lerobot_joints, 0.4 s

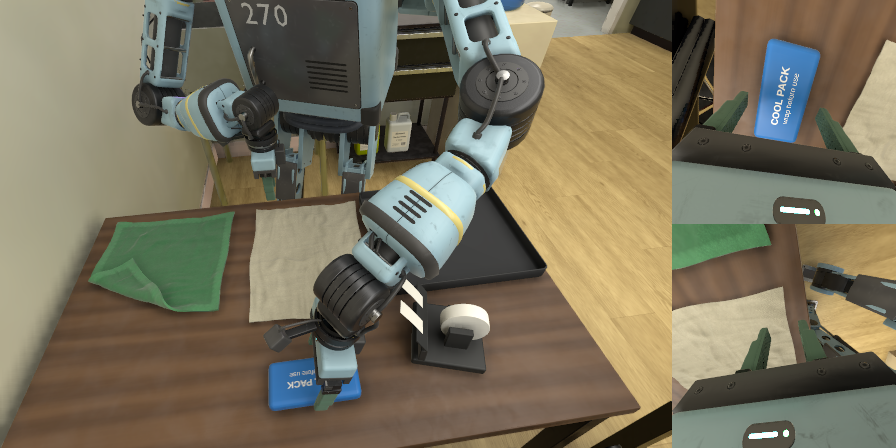R joints 34 20 -73 123 26 -107 -33, 204 -46 76, -1 -1 -100, -92 -40 1, 40. L joints 81 27 -98 58 90 -52 -36, 575 202 51, 10 -22 -97, -91 -42 0, 95. Torso joints 489. Base. Camera 802 310 623, -68 -22 -70, -29 96 -2
{"right_j1.pos": 33.7, "right_j2.pos": 20.3, "right_j3.pos": -73.1, "right_j4.pos": 122.5, "right_j5.pos": 25.7, "right_j6.pos": -107.5, "right_j7.pos": -33.0, "right_grip.pos": 36, "left_j1.pos": 81.1, "left_j2.pos": 27.0, "left_j3.pos": -98.0, "left_j4.pos": 57.9, "left_j5.pos": 90.1, "left_j6.pos": -51.7, "left_j7.pos": -35.8, "left_grip.pos": 86, "t1.pos": 488.9, "forward.pos": 0.0, "left.pos": 0.0, "turn_left.pos": 0.0}

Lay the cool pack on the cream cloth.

{"right_j1.pos": 33.7, "right_j2.pos": 20.3, "right_j3.pos": -73.1, "right_j4.pos": 122.6, "right_j5.pos": 25.7, "right_j6.pos": -107.4, "right_j7.pos": -33.0, "right_grip.pos": 36, "left_j1.pos": 77.1, "left_j2.pos": 21.5, "left_j3.pos": -96.2, "left_j4.pos": 47.8, "left_j5.pos": 91.1, "left_j6.pos": -50.2, "left_j7.pos": -41.2, "left_grip.pos": 78, "t1.pos": 489.0, "forward.pos": -0.2, "left.pos": 0.0, "turn_left.pos": 0.0}
